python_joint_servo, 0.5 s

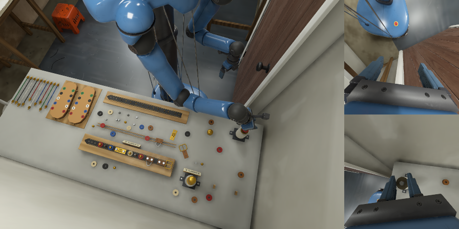R joints -19 26 103 21 -99 152, 588 45 1025, 32 48 -82, 83 -56 0, 31. L joints 8 -30 142 0 -112 -8, 236 238 876, 0 0 -100, 0 100 0, 94. Torso joints 682. Base. Camera 607 -420 1953, -30 18 -94, 59 80 -4
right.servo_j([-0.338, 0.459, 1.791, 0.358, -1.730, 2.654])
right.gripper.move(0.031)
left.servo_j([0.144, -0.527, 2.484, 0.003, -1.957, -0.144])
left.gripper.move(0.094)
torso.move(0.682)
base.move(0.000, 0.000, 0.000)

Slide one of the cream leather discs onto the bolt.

right.servo_j([-0.338, 0.363, 1.675, 0.353, -1.530, 2.581])
right.gripper.move(0.023)
